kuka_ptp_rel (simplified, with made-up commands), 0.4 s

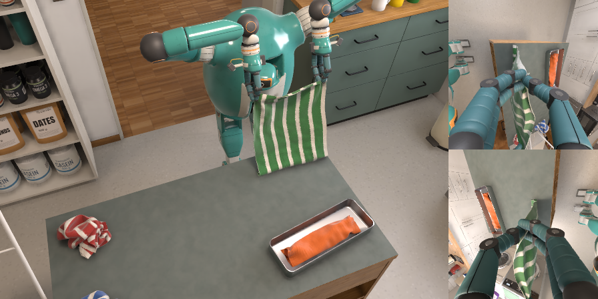R joints 124 71 -70 129 -73 92 88, 350 -137 1196, 42 -1 -91, -91 1 -42, 0, tips 0 -3 145, 12 0 145, -12 6 148. L joints 152 70 -102 129 -66 74 82, 345 122 1198, 42 0 -91, 91 -1 42, 0, tips 0 6 145, 12 -3 146, -12 -5 146. Torso joints 484. Base. Camera 1281 -576 2101, -62 22 -76, 34 94 -1

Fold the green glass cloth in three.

R: PTP_REL {A1 4.63, A2 0.44, A3 2.75, A4 -3.63, A5 3.85, A6 4.26, A7 -1.95}
R: GRIP(0.6)
L: PTP_REL {A1 -0.58, A2 1.00, A3 8.36, A4 -4.01, A5 2.74, A6 7.56, A7 -1.28}
